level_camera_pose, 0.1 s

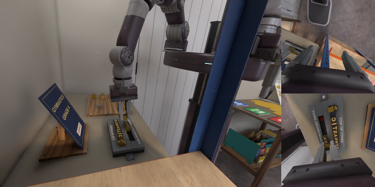R -38 240 447, 10 99 5, -94 11 -32, 17. L 262 56 321, 0 100 0, 60 0 -80, 94. Base. Camera 1166, 3 30 95, 99 -11 0
R490560362510599505406511468017 L565514330500600500560500420094 B500500500

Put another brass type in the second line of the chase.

R496561355512599505406513468010
